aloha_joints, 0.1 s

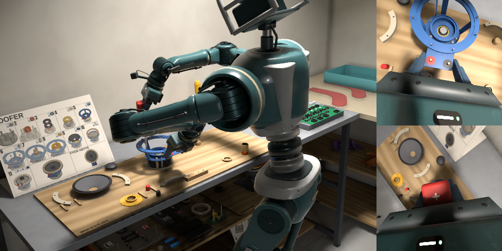R joints 89 25 -89 94 -104 63 -153, 539 5 218, 35 35 -87, 71 -71 0, 42. L joints 76 25 -110 126 -157 78 -85, 387 13 93, 60 -22 -77, -34 -94 0, 63. Torso joints 447. Base. Camera -466 1262 776, 50 -79 -36, -86 -51 -6
[1.326, 0.437, -1.918, 2.207, -2.737, 1.368, -1.478, 0.58, 1.556, 0.431, -1.561, 1.633, -1.810, 1.107, -2.672, 0.38, 0.447, 0.000, 0.000, 0.000]

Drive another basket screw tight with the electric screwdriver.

[1.327, 0.438, -1.916, 2.208, -2.735, 1.367, -1.479, 0.49, 1.543, 0.426, -1.570, 1.623, -1.815, 1.099, -2.675, 0.29, 0.446, 0.000, 0.000, 0.000]
